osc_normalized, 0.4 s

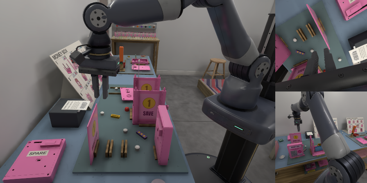R 637 -150 203, 1 -1 -100, 76 -65 2, 17. Base. Camera 797 305 443, -49 -75 -44, -84 53 4

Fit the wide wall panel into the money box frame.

[0.188, 0.087, -0.007, -0.003, -0.005, 0.245, 0.69, 0.000, 0.000, 0.000]
